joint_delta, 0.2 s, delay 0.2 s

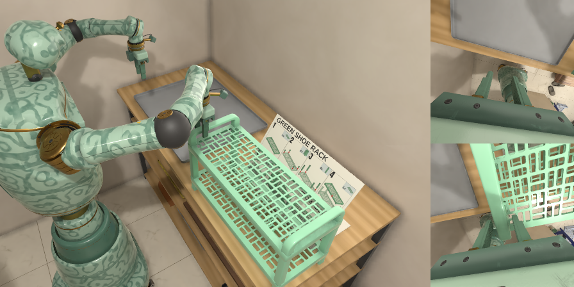R joints 122 41 -113 98 138 -98 82, 495 -215 1074, 0 0 -100, 1 -100 0, 42. L joints 102 52 -84 105 139 -123 97, 467 257 1078, -1 0 -100, 1 -100 -1, 40. Torso joints 339. Base. Camera 68 -988 1825, 39 62 -68, 84 -54 -1

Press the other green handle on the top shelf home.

R520478507447546461486460 L499499500499500500499500 B500500500
